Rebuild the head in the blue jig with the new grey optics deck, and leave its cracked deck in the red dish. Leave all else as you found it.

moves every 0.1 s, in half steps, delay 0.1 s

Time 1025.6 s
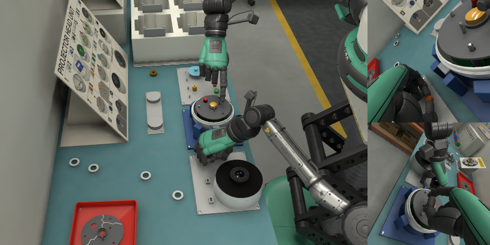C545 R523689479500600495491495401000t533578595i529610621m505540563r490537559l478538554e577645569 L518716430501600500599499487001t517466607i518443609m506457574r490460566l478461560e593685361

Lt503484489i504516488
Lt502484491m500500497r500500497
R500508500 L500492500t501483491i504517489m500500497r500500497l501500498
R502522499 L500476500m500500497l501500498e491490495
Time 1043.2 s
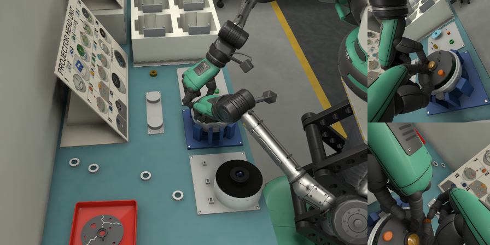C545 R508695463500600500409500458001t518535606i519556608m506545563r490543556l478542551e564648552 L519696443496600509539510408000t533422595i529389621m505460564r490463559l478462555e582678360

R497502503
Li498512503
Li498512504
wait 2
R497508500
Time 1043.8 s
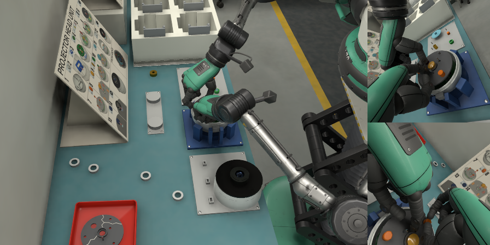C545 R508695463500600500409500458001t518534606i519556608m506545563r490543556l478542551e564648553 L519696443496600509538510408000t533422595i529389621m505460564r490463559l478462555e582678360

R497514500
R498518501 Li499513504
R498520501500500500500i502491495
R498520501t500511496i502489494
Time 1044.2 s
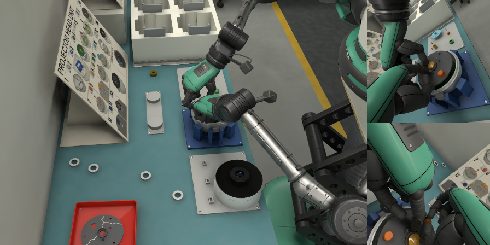C545 R508696463499600500409499458001t518535606i519557607m506545563r490543556l478542551e564649553 L519696443496600509539510408000t533422595i528390621m505460564r490463559l478462555e582678360

Rt501512495i503488493
R498518501t501514494i503486492
Rt502516492i504484490
Rt502517491i504483489
R498512501
R498506501 Li500514504
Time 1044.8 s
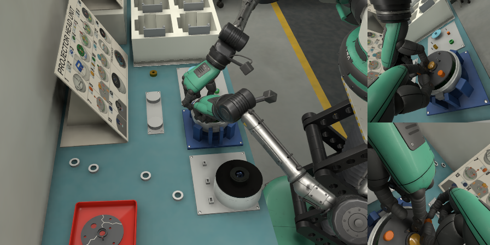C545 R508696463499600500409499458001t518535605i519557607m506545563r490543556l478542551e564649552 L519696443496600509539510408000t533422595i528390621m505460564r490463559l478462555e582678360

R498502501
R498498501
R498496501
Rt501515492i503484489 Li498514504
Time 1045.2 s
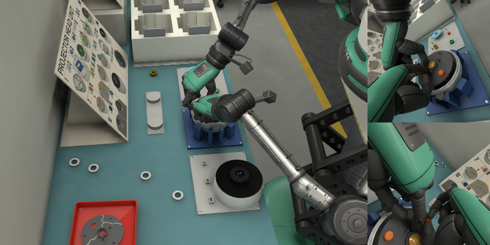C545 R508696463500600500409500458001t518535606i518557608m506545563r490543556l478542551e564649552 L519696443496600509539510408000t533422595i530390621m505460564r490463559l478462555e582678360

Rt502516491i504483488
Rt502517490i504483487
Rt501513493i502486491
R497502500t500505498i501495497
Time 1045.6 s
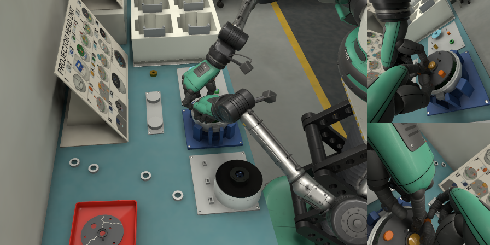C545 R508696463500600500409500458001t518535606i519557608m506545563r490543556l478542551e564649552 L519696443496600509539510408000t533422595i529390621m505460564r490463559l478462555e582678360

R497504500t500499500i501500500
Rt500498500i500502500
Rt500497500i500503500
Rt500497501i499503500
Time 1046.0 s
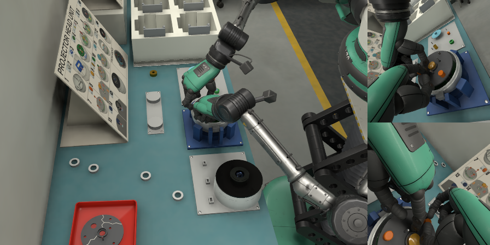C545 R508696463500600500409500458003t518534606i519558608m506545563r490543556l478542551e564649552 L519696443496600509539510408000t533422595i529390621m505460564r490463559l478462555e582678360

R498504501t500494501i499507500m500499502r500499501l500499501
Rt499492501i498509499m500499505r500499502
R498498501t499495500i499507499m500500506r500498506l501498505
R499482506m500500506r500499504l501499504e499484506
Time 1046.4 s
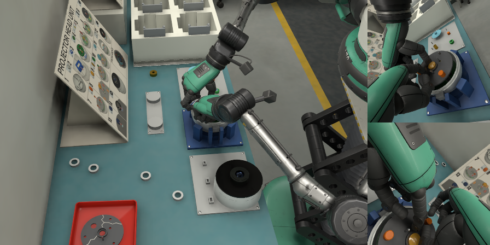C545 R508696463500600500409500458013t518527607i518566608m506544566r490542557l478541552e564649553 L519696443496600509539510408000t533422595i529390621m505460564r490463559l478462555e582678360

R503468516m500500506r500497504l501499506 Li498514505
R516474544500496500500m500499505r500499505
R526490572500490500500l500499504
R532500588499488498500r500501503l500500502 Li498513504
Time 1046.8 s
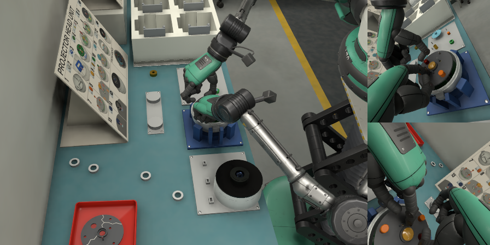C545 R511691470499600500410499456015t517526607i518568607m506544573r490540564l479539558e570646561 L519696443496600509539510408000t533422595i529390622m505460564r490463559l478462555e582678360

R534502591500488497500l500500501
R534502591502488499500r500500501
R534504591500488500500
R532520585499488498500
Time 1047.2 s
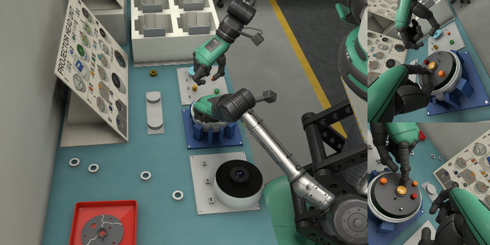C545 R520691492499600500416499446015t517526607i518568607m506544574r490540566l479539560e588643577 L519696443496600509539510408000t533422595i529390622m505460564r490463559l478462555e582678360

R527542574500490497500
R514566545 Li499512503
R504582517e511512504
R498574504
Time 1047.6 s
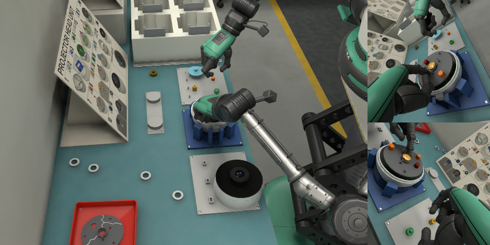C545 R524702503500600500418500443015t517526607i518568607m506544574r490540566l479539560e598643581 L519696443496600509539510408000t533422595i528390622m505460564r490463559l478462555e582678360

R498554501 Li499513503
R498530501
Li498514503
hold
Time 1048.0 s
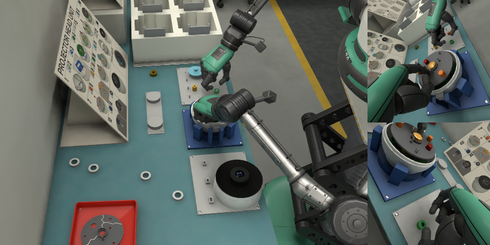C545 R524711503500600500418500443015t517526607i518568607m506544574r490540566l479539560e597645581 L519696443496600509539510408000t533422595i529390621m505460564r490463559l478462555e582678360

Li498514504
Li499513504
hold
R500506500 Li498514504
R500516500 Li498516504
R500524500 Li498516505
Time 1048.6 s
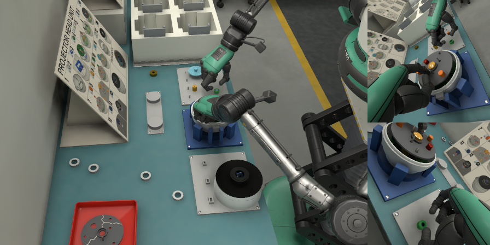C545 R525712503500600500418500443015t517526607i518568607m506544574r490540566l479539560e597646581 L519696443496600509539510408000t533422595i529390621m505460564r490463559l478462555e582678360

R500524500
R500518500 Li498516505
R497510500 Li498515504
hold
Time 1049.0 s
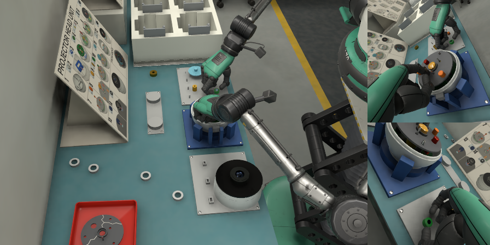C545 R525717503500600500418500443015t517526607i518568607m506544574r490540566l479539560e597647580 L519696443496600509539510408000t533422595i529390621m505460564r490463559l478462555e582678360

Li499515504
hold
Rt500505499i500495500
hold
Ri500495500
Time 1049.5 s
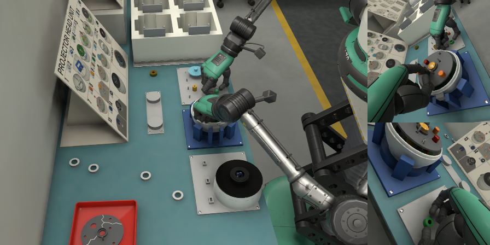C545 R525717503500600500418500443010t517529606i518564608m506544574r490540566l479539560e597647580 L519696443496600509539510408000t533422595i529391621m505460564r490463559l478462555e582678360

Ri501495500
Rt500501500i500495500 Li498514504
Rt500502500i500495500
Rt500501499i500498499
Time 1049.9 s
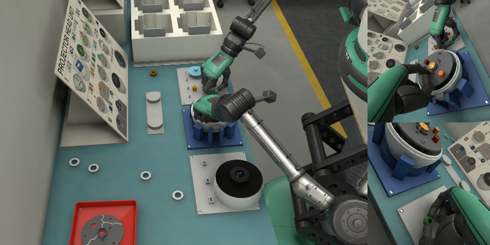C545 R525717503500600500418500443006t517531606i518560608m507544574r490540566l479539560e597647580 L519696443496600509539510408000t533422595i529390621m505460564r490463559l478462555e582678360

Rt502508496i502492495m500500498r500500498l500500498
Rt502515493i503486491m500500497r500500497l501500497
Rt502516492i503485490m500500497
R498490501t502518491i503482490m500500497r500500497l501501497
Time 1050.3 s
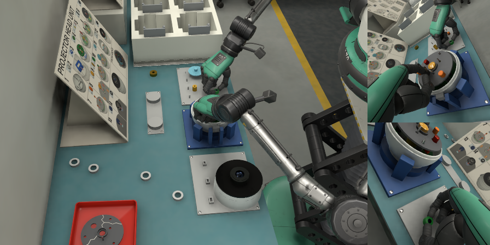C545 R525717503500600500418500443004t518532606i519559608m507544571r490540563l479539557e597647580 L519696443496600509539510408000t533422595i529390621m505460564r490463559l478462555e582678360

R498472501m500500497r500500497
R497444500i503482489m500500497l500500498
R497420500t501516491i503484490m500500497r500500497l500500498
R495406491t501512493i503488492m500500497l500500498 Li499514505
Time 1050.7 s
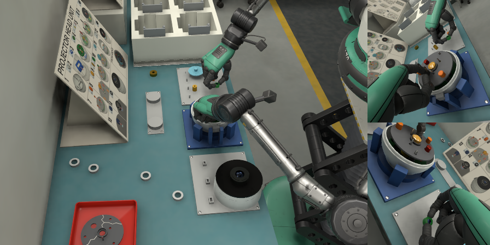C545 R525705503499600500418500443004t518532607i518559609m507544567r490540560l479540554e598643582 L519696443496600509539510408000t533422595i529390621m505460564r490463559l478462555e582678360

R488406473500502500500m500500497r500501497l500501498e476476494
R479428447499506498500t501514492i503486491m500500497l500501498e447490477
R468464418500512497500r500501498e416508455
R461492400502514499500t501514492i501485490m500501498e401520437 Li499515504
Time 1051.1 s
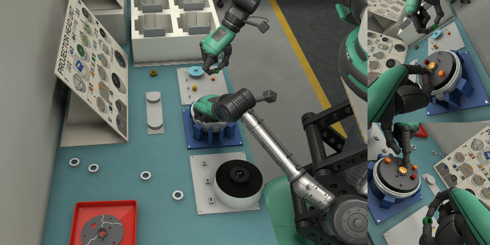C545 R521690492500600500415500447004t518533606i518559608m507544564r490541557l479541552e587641577 L519696443496600509539510408000t533422595i529391622m505460564r490463559l478462555e582678360

R461502394500514500500t501515491i504484490r499501499l500501499e405520426
R467504408500512500500t501517490i504482488
R473502426500510503500r499501499
R482502453500506503500r500502499 Li498514503
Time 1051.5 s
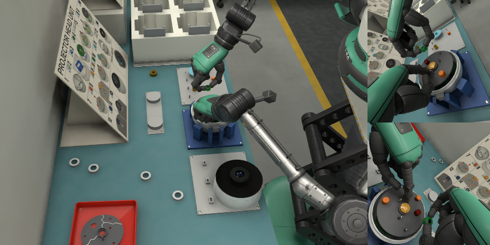C545 R514690472500600500411500455004t518533607i518559608m507545563r490542556l478542551e570645562 L519696443496600509539510408000t533422595i529391622m505460564r490463559l478462555e582678360

R492502481
R497502497500502500500t501514492i503485491 Li498513503
Rt500509495i502489494m500501499r500501499l500500499
Rt500507496i502491495
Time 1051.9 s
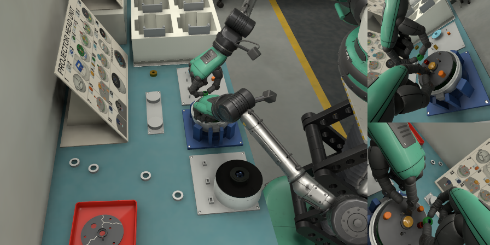C545 R513690470500600500410500457004t518533607i518559609m507545562r490543556l478542551e568646559 L519696443496600509539510408000t533422595i529391621m505460564r490463559l478462555e582678360

R497508500
R497522503 Li498513503
R498526504
R497522503
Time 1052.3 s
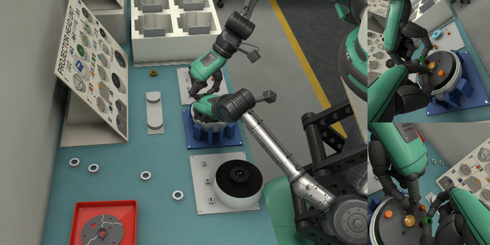C545 R513693470500600500410500456005t518533607i519559609m507546562r490544555l478542550e569647559 L519696443496600509539510408000t533422595i529390621m505460564r490463559l478462555e582678360

R497512500t500508496i501490494m500499501r500500501l500500501 Li498514504
Li499513504
Rt500509495i501489493
R498502501l501500500 Li498515505
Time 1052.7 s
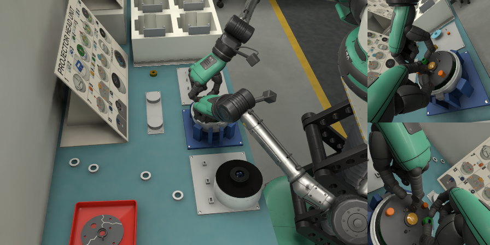C545 R513695470500600500410500456004t518533607i518559608m507545563r490544556l478542551e569648559 L519696443496600509539510408000t533422595i529390621m505460564r490463559l478462555e582678360

Li498515505
R497506500 Li498514505
R497512500
R497516500
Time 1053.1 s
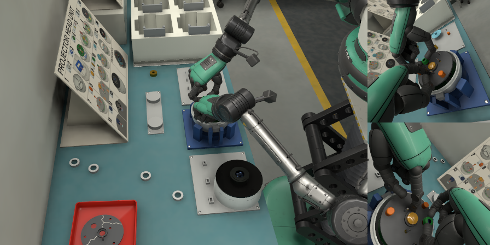C545 R513695470499600500410500456004t518533606i518560608m507545563r490544556l478542551e569648559 L519696443496600509539510408000t533422595i528390622m505460564r490463559l478462555e582678360

R498522501t501511495i503487493 Li499513504
R498522501t501513494i503485492 Li499512503
R498522501t501514493i503484491 Li499513503
Rt501516492i502482490 Li500512503
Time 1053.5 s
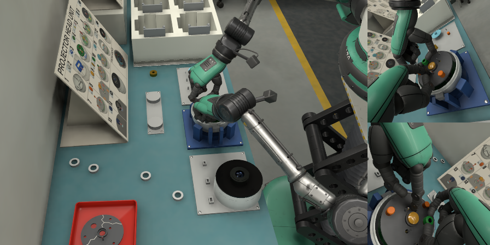C545 R513697470499600500410499457004t517533606i520560608m507545563r490544556l478542551e569649559 L519696443496600509539510408000t533422595i528390621m505460564r490463559l478462555e582678360

Rt502517491i502482489 Li500513503
hold
hold
Li499514504
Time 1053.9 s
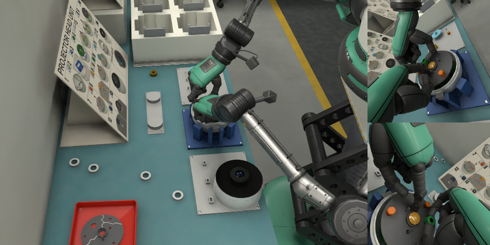C545 R513697470499600500410499456003t518533605i518559607m507545563r490544556l478542551e569649559 L519696443496600509539510408000t533422595i529390621m505460564r490463559l478462555e582678360

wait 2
R501514502 Li499515505
R501516502
Li499514505
hold
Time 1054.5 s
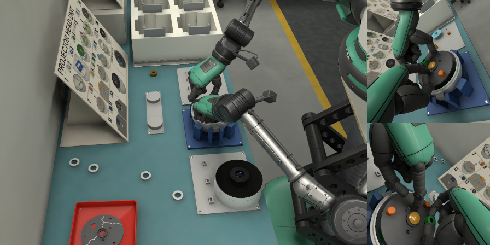C545 R513697470499600500410499457003t518534605i518559607m507545563r490544556l478542551e569649559 L519696443496600509539510408000t533422595i529390622m505460564r490463559l478462555e582678360

hold
R501510502 Li499513504
R501504502 Li499514504
R501500502 Li499514503
R500496500
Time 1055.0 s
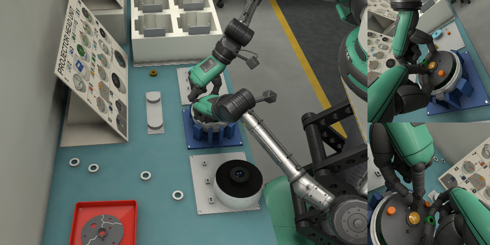C545 R513697470499600500410499457003t518534605i518559608m507545563r490544556l478542551e569649559 L519696443496600509539510408000t533422595i529390622m505460564r490463559l478462555e582678360

R498496501 Li498513503
hold
hold
R500500500t500509496i502490495
R500502500t500500499i500499500
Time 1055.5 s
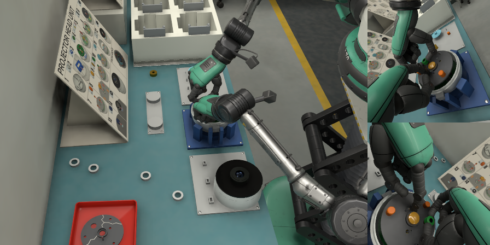C545 R513697470499600500410500457004t518533606i518559608m507545563r490544556l478542551e569649559 L519696443496600509539510408000t533422595i529390621m505460564r490463559l478462555e582678360

Rt500499500i500501500
Rt500498500i500502500
R498504501t500498500i500502499
Rt500497500i500502500 Li498514504
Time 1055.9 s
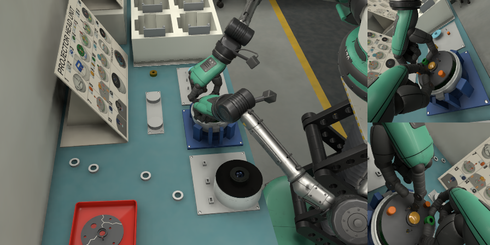C545 R513697470500600500410500456007t518531606i518562608m507545563r490544556l478542551e569649559 L519696443496600509539510408000t533422595i529390621m505460564r490463559l478462555e582678360

Rt500497500i500502500
R498498501t500499500i499502500 L502518499
R499478506m500499505r500500503l500499501e501484507 L500500497
R501460517500498500500i500501500m500498507r500498506l501498505e506474516 L503482497i499513505
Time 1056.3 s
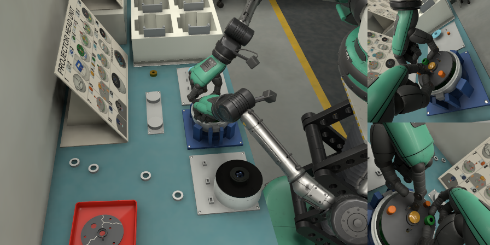C545 R513695471500600500410500456010t518529606i518564608m507544564r490544557l478542551e569648560 L519696443497600508539509408000t533422595i528392622m505460564r490463559l478462555e582678360

R507470552500494500500m500499509r500497507l500498504e533476543 L519466505i499511504
R516486585500492500500r500498504l501498506 L539460512i499508502
R522494604499490498500m500501504r500500502l500499504 L547474516i501495498
R524500607499490498500r500500502l500500504 L546492514499500498500i502491497
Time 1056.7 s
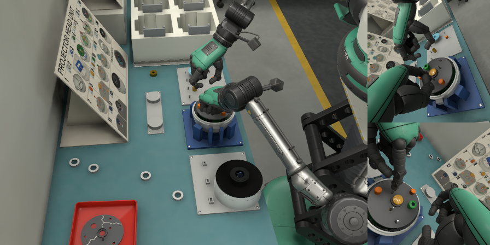C545 R516691487500600500413500452009t518529606i518565608m507543573r490541563l479539557e581643572 L525689445497600505539505408000t533422595i527404626m505460564r490463559l478462555e581676360

R521502607500490500500m500500502l500500502 L525500508i502490497
R519504604502490499500r500500502 L507502502i501491497
R518512602502490499500r500499501
R517528595499490498500r500499501
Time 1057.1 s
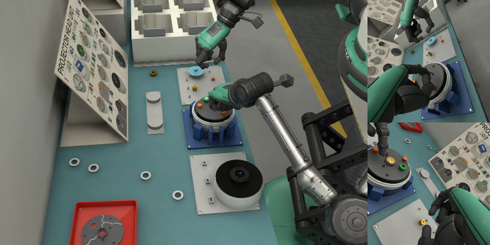C545 R521692510499600500417500445009t518529606i518565608m507543574r490541565l478539559e601639583 L529689446498600505539505408000t533422595i529391622m505460564r490463559l478462555e581677360

R512558565
R507584530
R502582509
R500564500
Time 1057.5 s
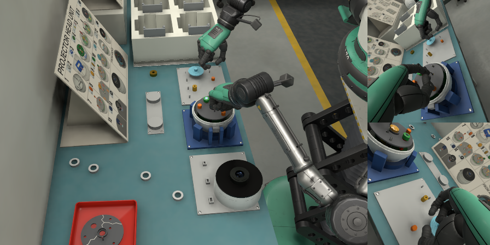C545 R522709519500600500418500443009t518529606i518565608m507543574r490540566l478539559e606640584 L529689446498600504539505408000t533422595i529390621m505460564r490463559l478462555e581677360

R502534499
hold
hold
hold
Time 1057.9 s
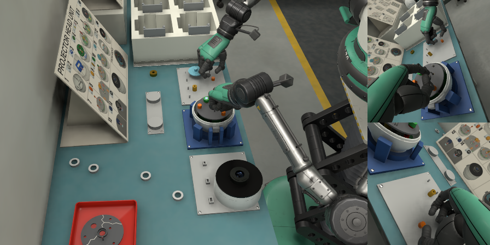C545 R523711519500600500418500443009t518529606i518565608m507543574r490540566l479539559e606641584 L529689446498600504539505408000t533422595i529390621m505460564r490463559l478462555e581677360

hold
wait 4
R502508499
R503518500
R501524502
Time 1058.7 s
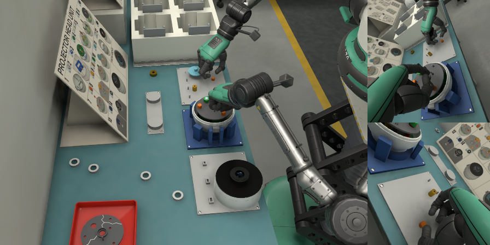C545 R523713519500600500418500443009t518529606i518565608m507543574r490540566l479539559e606642584 L529689446498600504539505408000t533422595i529390621m505460564r490463559l478462555e581677360

R500522500
R502512499
R502504499
hold
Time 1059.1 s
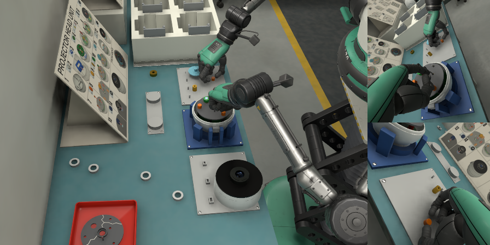C545 R523716519500600500418500443009t518529606i518565608m507543574r490540566l479539559e605643584 L529689446498600504539505408000t533422595i529390621m505460564r490463559l478462555e581677360

hold
Rt499503500i500497500
Rt499505500i500495500
hold
Rt500503500i501495500
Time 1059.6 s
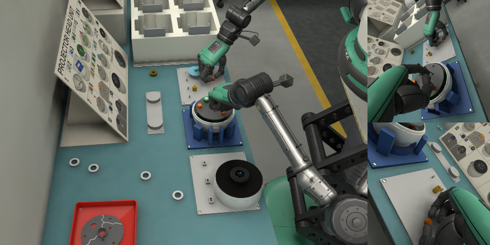C545 R523716519500600500418500443004t517533606i518561608m507543574r490540566l478539559e605643584 L529689446498600504539505408000t533422595i529390621m505460564r490463559l478462555e581677360

Ri501495500
Ri501495500
Rt500501499i500497498m500500499
Rt501508495i501492494m500500497r500501498l500500498
